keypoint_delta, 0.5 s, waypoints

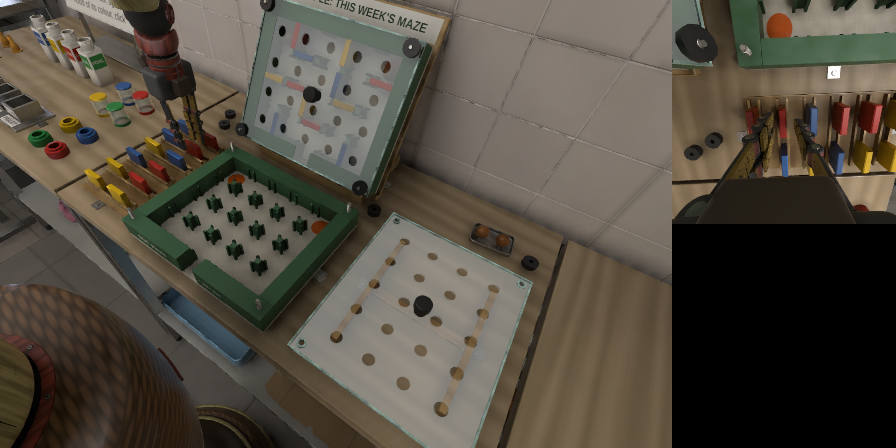R -340 527 720, 0 100 -1, -57 -1 -82, 32. Base. Camera 1453, 4 76 65, 100 -5 0

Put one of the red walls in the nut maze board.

R500507499501500501500500501 B500500500
